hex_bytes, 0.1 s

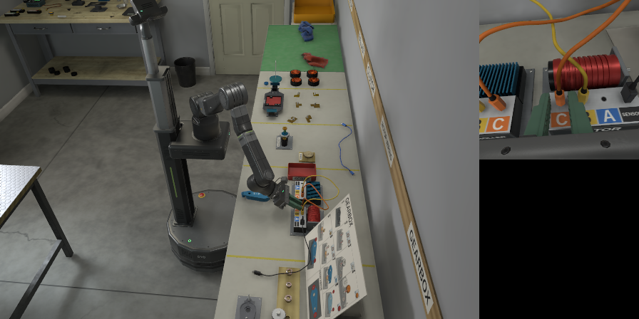R 199 1287 1246, 81 57 -11, -13 -1 -99, 21. Base. Camera 1350, -3 63 78, 100 5 0

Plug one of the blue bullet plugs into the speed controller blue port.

8207FF733800800800CFE800800800
